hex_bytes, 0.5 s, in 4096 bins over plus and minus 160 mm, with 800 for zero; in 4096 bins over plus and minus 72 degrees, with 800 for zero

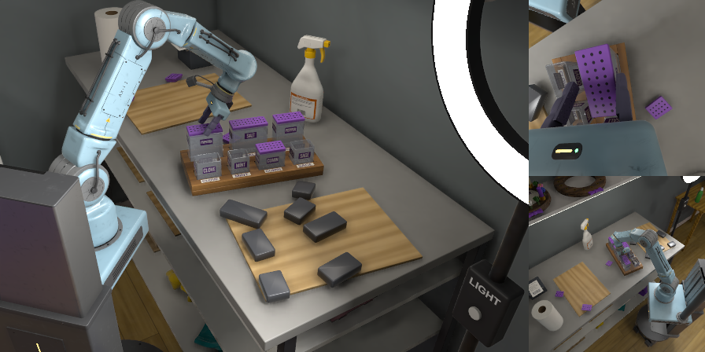R -156 796 1359, -55 82 -17, -30 0 95, 58. Base. Camera 936, 2 59 81, 100 -3 0

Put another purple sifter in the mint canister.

7C291F5BE7CF7C2897259800800800
